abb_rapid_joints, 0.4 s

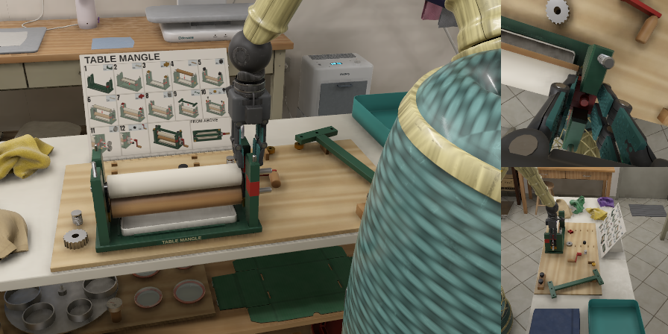R joints 151 20 -8 122 -27 -29 51, 595 -385 178, 0 1 -100, -70 -72 0, 30. Torso joints 658. Base. Camera 65 462 706, 46 -74 -49, -84 -54 2
MoveAbsJ [151.1,19.8,-8.3,121.8,-26.9,-28.8,50.9], vmax, fine, tool0;
g_MoveTo 29.7;
Set_torso [658.3];
Set_base [0.0,0.0,0.0];

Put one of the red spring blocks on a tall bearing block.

MoveAbsJ [151.1,19.7,-8.3,121.8,-26.9,-29.0,50.9], vmax, fine, tool0;
g_MoveTo 44.7;
Set_base [0.1,0.0,0.0];
